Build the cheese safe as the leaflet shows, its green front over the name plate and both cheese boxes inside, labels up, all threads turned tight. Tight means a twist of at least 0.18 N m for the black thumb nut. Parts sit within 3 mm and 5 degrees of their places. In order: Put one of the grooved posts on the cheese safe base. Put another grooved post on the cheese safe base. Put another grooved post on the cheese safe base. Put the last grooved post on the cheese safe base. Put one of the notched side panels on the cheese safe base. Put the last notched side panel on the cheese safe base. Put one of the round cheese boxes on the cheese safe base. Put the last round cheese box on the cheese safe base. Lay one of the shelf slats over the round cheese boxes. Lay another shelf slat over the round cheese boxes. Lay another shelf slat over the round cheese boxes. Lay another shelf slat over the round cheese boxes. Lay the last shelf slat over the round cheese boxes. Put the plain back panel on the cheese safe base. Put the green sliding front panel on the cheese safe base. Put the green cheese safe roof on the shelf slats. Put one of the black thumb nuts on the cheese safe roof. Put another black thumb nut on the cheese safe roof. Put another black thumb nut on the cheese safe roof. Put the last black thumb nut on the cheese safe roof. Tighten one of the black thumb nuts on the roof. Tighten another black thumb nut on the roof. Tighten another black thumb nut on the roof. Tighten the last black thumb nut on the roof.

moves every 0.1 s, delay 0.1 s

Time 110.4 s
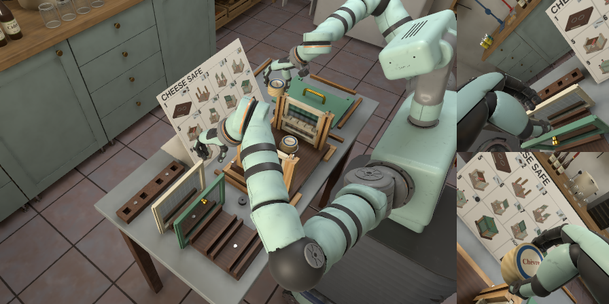C549 R539663468500600501413500548050t514507605i520570605m505570605e617610507 L490653387500600500593500464026t512480605i520441606m506442605e528626307

R501528463499492500500e476513492
R501538463499491500500e473519492
R501544462499491500500
R501545461499491500500
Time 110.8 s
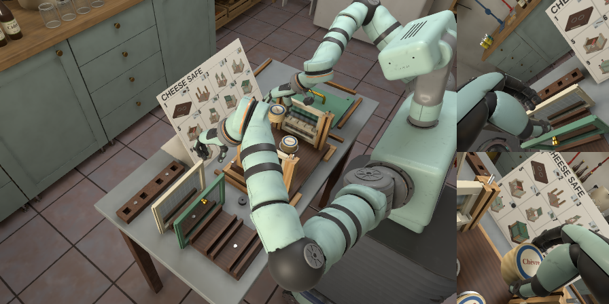C549 R539678451500600501407500536050t514507605i520570605m505570605e606615502 L489653387500600500593500464026t512480605i520441606m506442605e528626307

R501545461500491501500
R502543463500492501500
R502535471499494500500
R501525480499496500500
